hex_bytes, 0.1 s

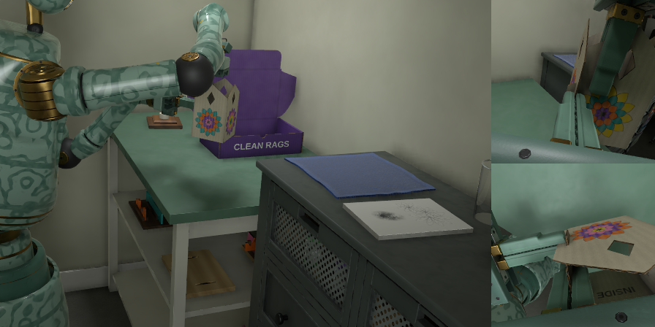R -86 368 1539, -4 100 4, 95 5 -32, 1. L -93 395 1567, 94 6 -33, -33 1 -94, 0. Base. Camera 615, 2 33 94, 100 -7 0

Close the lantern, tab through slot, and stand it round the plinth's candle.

7F87FD800800800800FFF8057FA7FE7F4800804D50800800800
